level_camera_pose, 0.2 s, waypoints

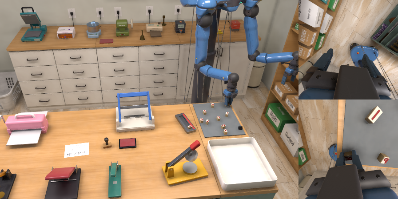R 594 1231 1602, 0 100 0, -92 0 -39, 25. L 1107 1165 1806, 0 100 0, -90 0 -44, 94. Base. Camera 1266, 0 60 80, 100 0 0
R648808651500600500408500461025 L777791702500600500410500456094 B500500500

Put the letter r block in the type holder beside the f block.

R649805651500600500408500461000
